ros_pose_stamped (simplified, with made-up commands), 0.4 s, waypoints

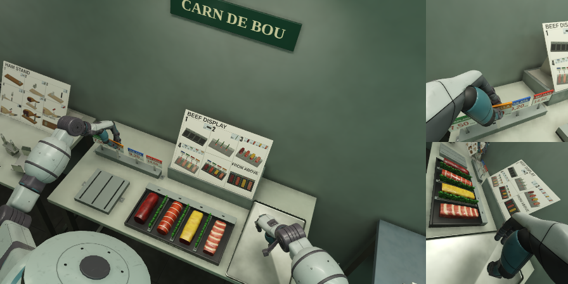R 663 -303 156, 13 -12 -98, 67 74 0, 58, tips 21 19 153, 30 98 155, 6 97 155. L 775 500 168, 8 -45 -89, -100 -5 -6, 0, tips 21 -45 153, 29 -64 155, 6 -66 154. Base. Camera -109 -258 1492, 63 20 -75, 41 -90 11
right_pose: {position: {x: 0.6633, y: -0.3031, z: 0.1556}, orientation: {x: 0.358, y: 0.929, z: -0.032, w: 0.083}}
right_gripper: {position: 0.0584}
right_thumb: {thumb_x: 0.0212, thumb_y: 0.0188, thumb_z: 0.1533}
right_index: {index_x: 0.0304, index_y: 0.0976, index_z: 0.1551}
right_middle: {middle_x: 0.0061, middle_y: 0.0975, middle_z: 0.1547}
left_pose: {position: {x: 0.7749, y: 0.5001, z: 0.1679}, orientation: {x: 0.700, y: -0.675, z: 0.189, w: 0.140}}
left_gripper: {position: 0.0000}
left_thumb: {thumb_x: 0.0211, thumb_y: -0.0452, thumb_z: 0.1529}
left_index: {index_x: 0.0295, index_y: -0.0643, index_z: 0.1549}
left_middle: {middle_x: 0.0060, middle_y: -0.0660, middle_z: 0.1543}
base: {forward: 0.0000, left: 0.0000, turn_left: 0.000}

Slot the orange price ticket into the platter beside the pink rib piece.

right_pose: {position: {x: 0.6639, y: -0.3034, z: 0.1553}, orientation: {x: 0.358, y: 0.929, z: -0.032, w: 0.083}}
right_gripper: {position: 0.0583}
right_thumb: {thumb_x: 0.0209, thumb_y: 0.0184, thumb_z: 0.1533}
right_middle: {middle_x: 0.0061, middle_y: 0.0976, middle_z: 0.1547}
left_pose: {position: {x: 0.7660, y: 0.3383, z: 0.1742}, orientation: {x: 0.699, y: -0.676, z: 0.189, w: 0.142}}
left_thumb: {thumb_x: 0.0223, thumb_y: -0.0566, thumb_z: 0.1494}
left_index: {index_x: 0.0291, index_y: -0.0568, index_z: 0.1520}
left_middle: {middle_x: 0.0065, middle_y: -0.0623, middle_z: 0.1522}
base: {forward: 0.0000, left: -0.0001, turn_left: 0.000}
